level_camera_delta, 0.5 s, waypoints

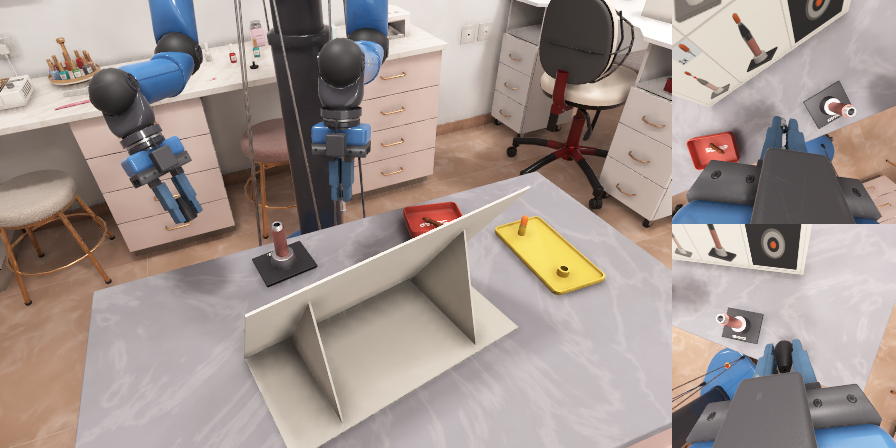R -296 456 629, 37 87 -32, -66 0 -75, 25. L -22 464 671, -6 96 -27, -97 1 24, 10. Base. Camera 630, -4 62 78, 100 7 0

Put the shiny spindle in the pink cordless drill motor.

R500500500500500500476 L388492497503522499490 B500500499
